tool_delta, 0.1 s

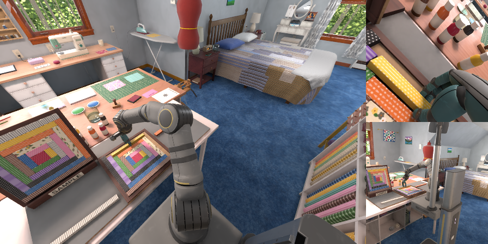R -306 630 476, 23 95 -21, -67 32 67, 18, tips 13 23 104, 20 54 106, 5 54 105. Base. Camera 670, 0 70 72, 100 0 0

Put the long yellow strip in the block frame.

R505499501500500500485t501509497i499494498m500496499 B500500500
